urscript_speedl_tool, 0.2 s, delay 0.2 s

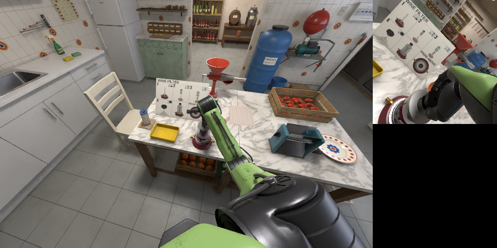R 112 541 531, 14 99 -1, 12 -1 99, 36, tips 16 22 124, 24 72 125, 6 73 125, -10 40 63. Base. Camera 1566, 0 74 68, 100 0 0

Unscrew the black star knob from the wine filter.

speedl(in_tool([0.005, -0.005, 0.003, -0.87, -1.22, -1.46]), a=5)
rq_move(201)
set_thumb([-0.001, 0.008, -0.003])
set_index([-0.003, -0.008, -0.001])
set_middle([0.000, -0.004, -0.005])
set_ring([0.000, 0.003, -0.006])
set_base([0.000, 0.000, 0.00])
